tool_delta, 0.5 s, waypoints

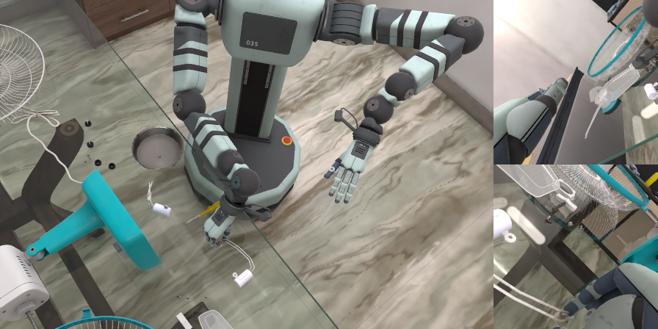R 47 1118 415, 9 99 -11, -78 1 -63, 7, tips 13 25 105, 13 53 106, 5 36 63, -8 34 56. L 330 931 509, -13 92 -36, 41 39 83, 25, tips 47 -87 62, 22 -120 81, 4 -129 86, -15 -122 82. Camera 1133, 9 86 51, 99 -11 0

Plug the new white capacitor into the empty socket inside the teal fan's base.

R503502497500500500498t500503500i500498500m500500500r500500500 L500500500500500500499t500500501i500500500m500501501r500500500
